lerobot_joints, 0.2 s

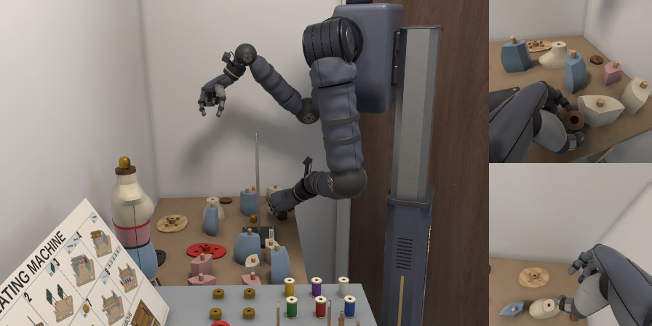R joints 36 10 -31 113 18 -99 45, 540 -41 384, 0 26 -97, 100 0 0, 24, tips 15 20 124, 15 74 125, 6 43 75, -10 40 67, -21 39 60. L joints -11 1 -55 80 -58 -41 121, 319 -117 38, 23 -58 -79, -93 -37 0, 24, tips 15 -20 124, 15 -74 125, 6 -43 74, -10 -41 66, -22 -39 59. Torso joints 835. Base. Camera -230 1330 680, 41 -86 -29, -91 -42 -3
{"right_j1.pos": 35.7, "right_j2.pos": 9.9, "right_j3.pos": -30.8, "right_j4.pos": 113.0, "right_j5.pos": 17.8, "right_j6.pos": -99.0, "right_j7.pos": 44.8, "right_grip.pos": 25, "right_thumb_x.pos": 15.1, "right_thumb_y.pos": 19.6, "right_thumb_z.pos": 124.0, "right_index_x.pos": 15.5, "right_index_y.pos": 73.7, "right_index_z.pos": 124.8, "right_middle_x.pos": 6.2, "right_middle_y.pos": 43.5, "right_middle_z.pos": 74.6, "right_ring_x.pos": -9.9, "right_ring_y.pos": 40.0, "right_ring_z.pos": 66.6, "right_little_x.pos": -21.5, "right_little_y.pos": 39.3, "right_little_z.pos": 60.0, "left_j1.pos": -10.8, "left_j2.pos": 1.1, "left_j3.pos": -55.4, "left_j4.pos": 80.4, "left_j5.pos": -57.8, "left_j6.pos": -41.1, "left_j7.pos": 121.1, "left_grip.pos": 25, "left_thumb_x.pos": 15.0, "left_thumb_y.pos": -20.0, "left_thumb_z.pos": 124.5, "left_index_x.pos": 15.0, "left_index_y.pos": -73.9, "left_index_z.pos": 125.3, "left_middle_x.pos": 6.2, "left_middle_y.pos": -43.4, "left_middle_z.pos": 74.0, "left_ring_x.pos": -9.7, "left_ring_y.pos": -40.6, "left_ring_z.pos": 65.7, "left_little_x.pos": -21.5, "left_little_y.pos": -39.5, "left_little_z.pos": 59.3, "t1.pos": 835.3, "forward.pos": 0.0, "left.pos": 0.0, "turn_left.pos": 0.0}

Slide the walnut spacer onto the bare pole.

{"right_j1.pos": 35.7, "right_j2.pos": 9.9, "right_j3.pos": -30.8, "right_j4.pos": 113.0, "right_j5.pos": 17.8, "right_j6.pos": -99.0, "right_j7.pos": 44.8, "right_grip.pos": 25, "right_thumb_x.pos": 15.3, "right_thumb_y.pos": 19.3, "right_thumb_z.pos": 124.0, "right_index_x.pos": 15.4, "right_index_y.pos": 73.8, "right_index_z.pos": 124.8, "right_middle_x.pos": 6.1, "right_middle_y.pos": 43.5, "right_middle_z.pos": 74.7, "right_ring_x.pos": -9.9, "right_ring_y.pos": 40.0, "right_ring_z.pos": 66.6, "right_little_x.pos": -21.3, "right_little_y.pos": 39.3, "right_little_z.pos": 60.1, "left_j1.pos": -10.8, "left_j2.pos": 1.1, "left_j3.pos": -55.4, "left_j4.pos": 80.4, "left_j5.pos": -57.7, "left_j6.pos": -41.1, "left_j7.pos": 121.0, "left_grip.pos": 19, "left_thumb_x.pos": 15.0, "left_thumb_y.pos": -23.9, "left_thumb_z.pos": 124.5, "left_index_x.pos": 15.0, "left_index_y.pos": -69.0, "left_index_z.pos": 125.3, "left_middle_x.pos": 6.2, "left_middle_y.pos": -43.4, "left_middle_z.pos": 74.1, "left_ring_x.pos": -9.8, "left_ring_y.pos": -40.1, "left_ring_z.pos": 65.4, "left_little_x.pos": -21.3, "left_little_y.pos": -39.5, "left_little_z.pos": 59.3, "t1.pos": 835.3, "forward.pos": 0.1, "left.pos": 0.0, "turn_left.pos": 0.0}
